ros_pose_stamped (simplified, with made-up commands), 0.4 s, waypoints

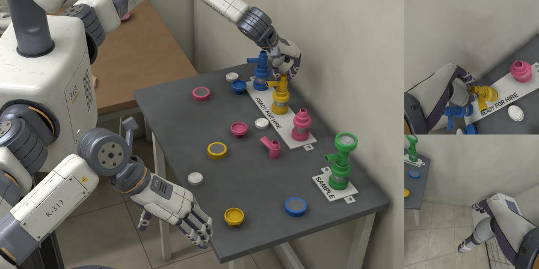R 398 -332 319, 0 0 -100, 100 0 0, 96, tips 15 -12 123, 21 106 124, 4 106 125, -13 107 122, -28 104 102. L 581 433 134, -4 7 -100, -89 -46 0, 14, tips 14 -29 124, 23 -58 125, 6 -58 124, -10 -43 56, -22 -42 51. Base. Camera 561 -1046 1186, -11 74 -66, 99 14 -1
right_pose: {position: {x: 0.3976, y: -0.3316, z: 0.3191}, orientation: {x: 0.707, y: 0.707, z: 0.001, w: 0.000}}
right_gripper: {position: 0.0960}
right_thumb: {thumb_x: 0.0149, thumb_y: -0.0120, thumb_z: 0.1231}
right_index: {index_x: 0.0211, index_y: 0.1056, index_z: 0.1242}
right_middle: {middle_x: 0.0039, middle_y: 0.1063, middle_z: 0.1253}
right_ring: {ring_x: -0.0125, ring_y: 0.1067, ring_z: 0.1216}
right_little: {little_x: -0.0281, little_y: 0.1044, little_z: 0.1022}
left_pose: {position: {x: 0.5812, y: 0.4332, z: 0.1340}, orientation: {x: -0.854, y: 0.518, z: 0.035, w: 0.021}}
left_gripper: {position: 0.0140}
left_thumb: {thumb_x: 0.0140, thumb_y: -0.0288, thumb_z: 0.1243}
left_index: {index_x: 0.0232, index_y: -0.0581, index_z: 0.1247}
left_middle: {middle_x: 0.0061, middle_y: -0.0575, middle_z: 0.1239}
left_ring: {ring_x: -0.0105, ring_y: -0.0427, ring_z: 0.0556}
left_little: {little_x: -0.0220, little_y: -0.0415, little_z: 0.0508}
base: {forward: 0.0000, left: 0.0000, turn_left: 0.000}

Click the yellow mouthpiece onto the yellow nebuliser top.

right_pose: {position: {x: 0.4000, y: -0.3299, z: 0.3191}, orientation: {x: 0.707, y: 0.707, z: 0.000, w: 0.000}}
left_pose: {position: {x: 0.5787, y: 0.4356, z: 0.1095}, orientation: {x: -0.855, y: 0.517, z: 0.042, w: 0.014}}
left_gripper: {position: 0.0000}
left_thumb: {thumb_x: 0.0155, thumb_y: -0.0438, thumb_z: 0.1203}
left_index: {index_x: 0.0230, index_y: -0.0532, index_z: 0.1231}
left_middle: {middle_x: 0.0056, middle_y: -0.0523, middle_z: 0.1222}
left_ring: {ring_x: -0.0107, ring_y: -0.0430, ring_z: 0.0553}
left_little: {little_x: -0.0215, little_y: -0.0415, little_z: 0.0508}
